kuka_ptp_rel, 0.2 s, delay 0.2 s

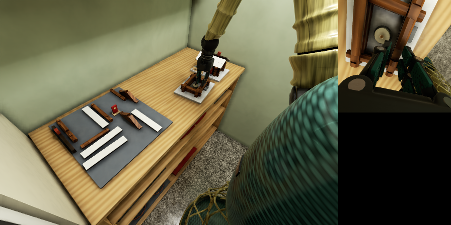R joints 152 19 -31 126 -1 -20 56, 492 -528 96, 0 0 -100, -100 1 0, 25. Torso joints 655. Base. Camera 285 261 639, 33 -61 -73, -87 -50 3

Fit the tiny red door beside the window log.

PTP_REL {A1 -1.25, A2 -2.02, A3 4.89, A4 -0.62, A5 -0.75, A6 -0.34, A7 -1.57}
GRIP(30.4)
